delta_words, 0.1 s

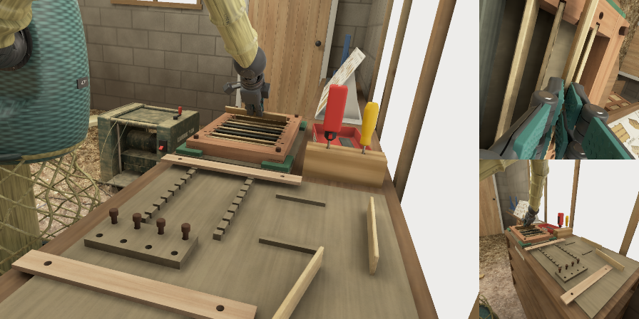R 68 252 1091, 15 71 69, 19 -71 68, 5. Base. Camera 344, 3 36 93, 100 -7 0

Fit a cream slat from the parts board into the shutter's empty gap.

R right 9 down 7 away 5 tipaway 0 close 5 B500500500
